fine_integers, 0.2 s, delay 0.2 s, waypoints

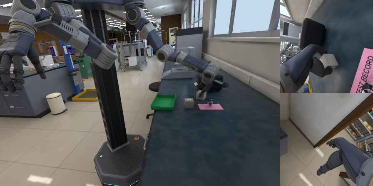R 400 -381 340, 0 0 -100, 88 -47 0, 96, tips 15 -12 123, 21 106 124, 4 106 125, -13 107 122, -28 104 102. L 391 496 32, -43 -11 -90, 23 -97 1, 45, tips 15 -17 124, 24 -77 126, 6 -77 125, -9 -41 57, -21 -41 52. Camera 908 -315 417, -80 48 -36, 54 83 -10
39956,-38066,34050,26889,16165,-16,9600,1496,-1203,12307,2111,10564,12424,395,10632,12533,-1254,10668,12163,-2815,10436,10223,39144,49596,3171,29854,3497,-6882,4486,1454,-1684,12425,2380,-7661,12552,644,-7679,12487,-949,-4091,5694,-2134,-4056,5181

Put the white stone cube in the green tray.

39922,-38086,34013,26846,16241,47,9600,1492,-1200,12307,2112,10562,12425,393,10631,12533,-1256,10666,12164,-2816,10434,10224,38961,49022,5795,29859,3389,-6909,3032,1903,-5182,11421,2193,-5756,12156,544,-5976,11992,-1068,-4312,5674,-2095,-4056,5222
